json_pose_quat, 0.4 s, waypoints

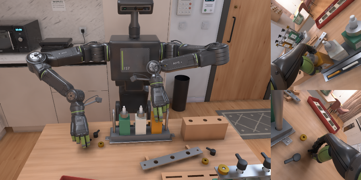R 461 -241 18, -1 0 -100, 97 25 -1, 15, tips 15 29 124, 23 60 125, 6 60 125, -10 40 64, -21 39 58. L 410 96 125, -2 14 -99, -100 -1 2, 44, tips 15 -16 124, 24 -75 125, 6 -74 125, -10 -43 56, -22 -42 51. Base. Camera 1160 -41 664, -88 4 -47, 4 100 0
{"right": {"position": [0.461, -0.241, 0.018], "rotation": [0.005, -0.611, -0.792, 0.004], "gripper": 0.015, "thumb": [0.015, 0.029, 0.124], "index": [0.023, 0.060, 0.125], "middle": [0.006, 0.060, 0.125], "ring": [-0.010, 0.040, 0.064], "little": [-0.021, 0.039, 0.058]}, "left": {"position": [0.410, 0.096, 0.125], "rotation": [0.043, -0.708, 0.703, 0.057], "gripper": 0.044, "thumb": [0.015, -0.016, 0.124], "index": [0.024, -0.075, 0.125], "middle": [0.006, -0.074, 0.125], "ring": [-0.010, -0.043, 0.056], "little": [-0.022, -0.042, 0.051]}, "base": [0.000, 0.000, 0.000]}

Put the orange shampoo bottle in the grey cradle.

{"right": {"position": [0.460, -0.242, 0.017], "rotation": [0.006, -0.611, -0.792, 0.004], "gripper": 0.000, "thumb": [0.016, 0.049, 0.118], "index": [0.022, 0.051, 0.122], "middle": [0.005, 0.050, 0.121], "ring": [-0.010, 0.040, 0.059], "little": [-0.020, 0.040, 0.055]}, "left": {"position": [0.410, 0.095, 0.123], "rotation": [0.043, -0.708, 0.703, 0.056], "gripper": 0.029, "thumb": [0.016, -0.038, 0.120], "index": [0.023, -0.063, 0.123], "middle": [0.006, -0.063, 0.122], "ring": [-0.011, -0.042, 0.056], "little": [-0.022, -0.042, 0.050]}}
